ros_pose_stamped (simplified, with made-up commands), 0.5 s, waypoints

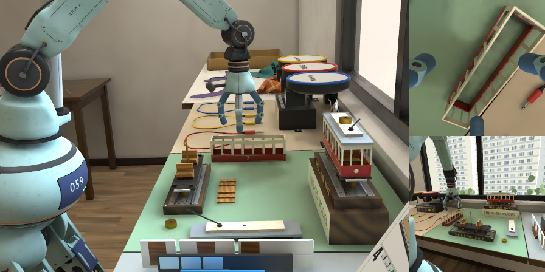R 469 247 122, 0 -1 -100, -10 100 -1, 96, tips 0 -56 147, 48 28 147, -48 28 147. Base. Camera 654 -997 478, -22 93 -30, 98 21 -6
pose: {position: {x: 0.4690, y: 0.2468, z: 0.1218}, orientation: {x: 0.049, y: -0.999, z: 0.005, w: 0.003}}
gripper: {position: 0.0957}
thumb: {thumb_x: 0.0000, thumb_y: -0.0558, thumb_z: 0.1467}
index: {index_x: 0.0484, index_y: 0.0280, index_z: 0.1466}
middle: {middle_x: -0.0484, middle_y: 0.0279, middle_z: 0.1465}
base: {forward: 0.0000, left: 0.0000, turn_left: 0.000}

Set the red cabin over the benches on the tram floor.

pose: {position: {x: 0.4855, y: 0.2871, z: 0.0946}, orientation: {x: 0.045, y: -0.999, z: -0.001, w: 0.000}}
gripper: {position: 0.0960}
thumb: {thumb_x: 0.0000, thumb_y: -0.0565, thumb_z: 0.1464}
index: {index_x: 0.0484, index_y: 0.0276, index_z: 0.1465}
middle: {middle_x: -0.0489, middle_y: 0.0278, middle_z: 0.1464}
